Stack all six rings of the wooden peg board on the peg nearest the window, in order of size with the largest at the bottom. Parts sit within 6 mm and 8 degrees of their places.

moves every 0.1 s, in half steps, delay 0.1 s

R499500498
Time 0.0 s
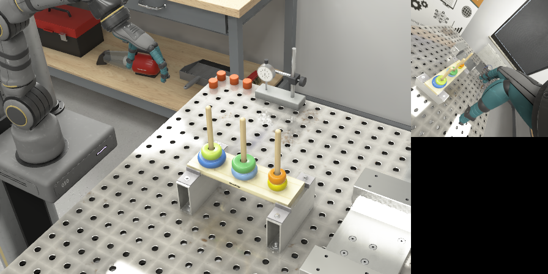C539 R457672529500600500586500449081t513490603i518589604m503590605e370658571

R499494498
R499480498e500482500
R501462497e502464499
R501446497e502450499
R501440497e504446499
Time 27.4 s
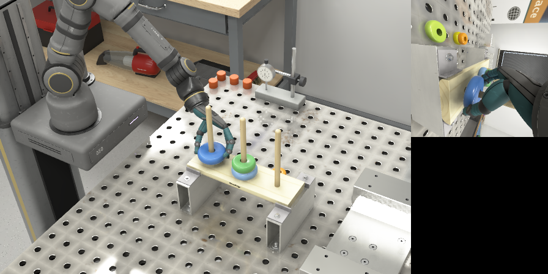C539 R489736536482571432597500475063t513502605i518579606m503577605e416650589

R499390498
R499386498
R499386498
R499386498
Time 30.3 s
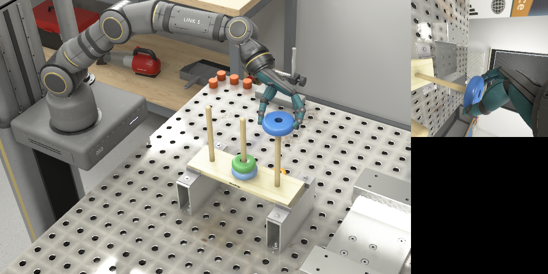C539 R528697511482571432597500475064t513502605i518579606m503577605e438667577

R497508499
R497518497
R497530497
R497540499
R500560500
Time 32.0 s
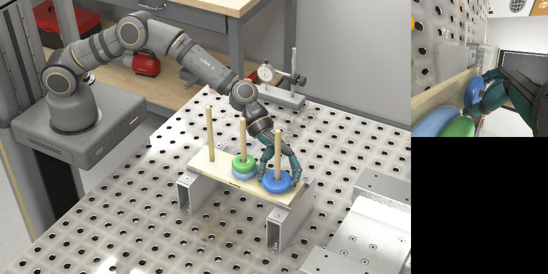C539 R528741511482571432597500474064t513502605i518579606m503577605e446677582

hold
hold
R499500498t500518500i500489501m500494500
Rt500501500i500499500m500499500
R499502498t500499500i500501500m500501500
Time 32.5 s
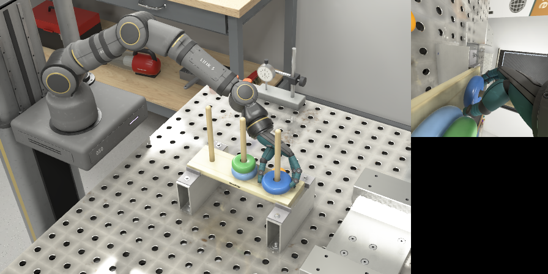C539 R528741511482571432597500475065t513501605i518580606m503577605e446677582

R499498498t500498500i500502500m500502500
R497486499t500498500i500503500m500503500
R499466498t500497500i500503500m500503500
R500432500t500494500i500504500m500506500
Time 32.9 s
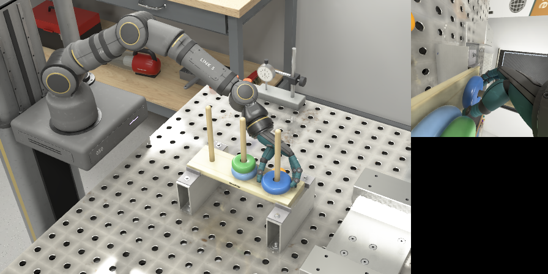C539 R527740511482571432597500475069t513499605i518582606m503580605e446677582

R499400498
R498376501i500501500
R497364499i500499500m501501500
R499358498
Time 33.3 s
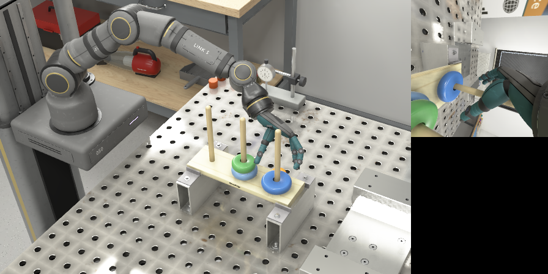C539 R528723511482571432597500475079t512493604i518586605m503585605e442671580

R497360499
R490370503
R478388511
R454418527
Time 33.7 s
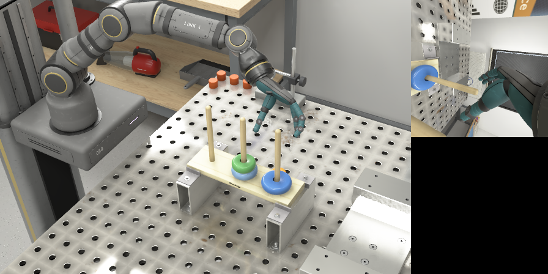C539 R527700512482571432597500475079t512493604i518585605m504585605e437667578

R430450544
R417484554
R415514555
R435554540
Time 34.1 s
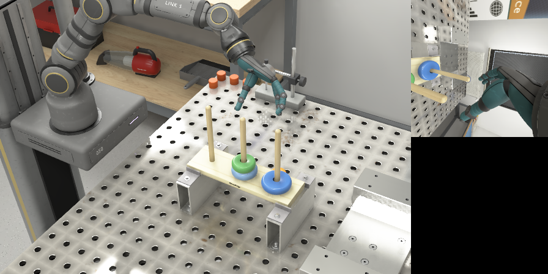C539 R516692519483571431597499475079t512493604i518585605m504585605e427657583

R459588524
R482616510
R493632504
R496640501e547526521
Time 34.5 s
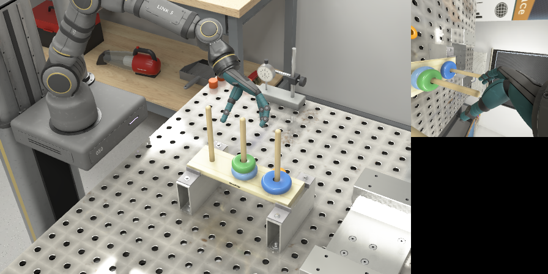C539 R509707523483571432597499475079t512493604i518585605m504585605e420652587

R497640499
R497632499
R499618498
R498590501
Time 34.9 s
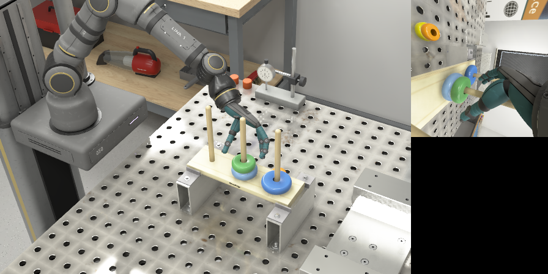C539 R509731523482571432597500474079t512493604i518585605m504585605e429657591

R500560500
R498532501
R499514498
hold
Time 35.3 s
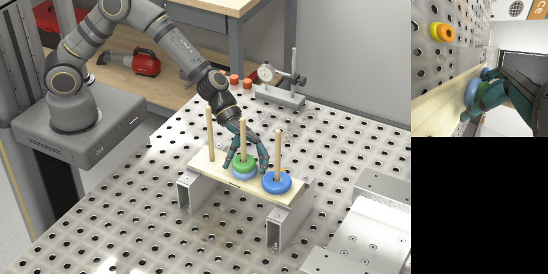C539 R509741523482571432597500474079t512493604i518585605m504585605e435663594

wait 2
Rt500503500i500497500m500497500
Rt500508500i500492500m500492500
Rt500512500i500488500m500488500
Rt500511500i500489500m500488500
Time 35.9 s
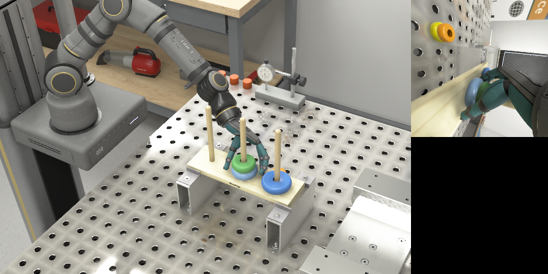C539 R509741523482571432597500475072t513497605i518581606m504582605e435663594

Rt500510500i500489500m500488500
Rt500503500i500498500m500501500
Rt500513500i500493500m500499499
Rt501522499i500489500m500497499
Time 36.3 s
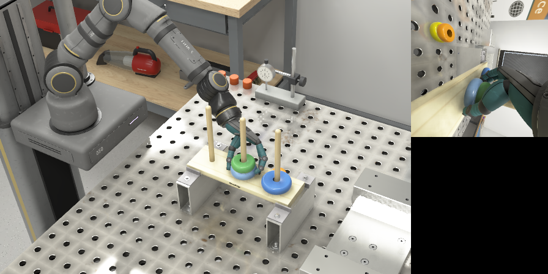C539 R509741523482571432597500475060t513502604i518575605m504573606e435663594

R497498499t501524498i500486499m500494499
R497484499t501524498i499484499m500492499
R499466498i499483499
R499436498
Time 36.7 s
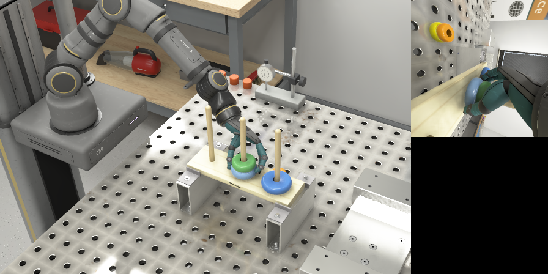C539 R509740523482571432597500475057t513505605i518575605m503573605e435663594

R499412498
R497394499
R497386499
R499384498
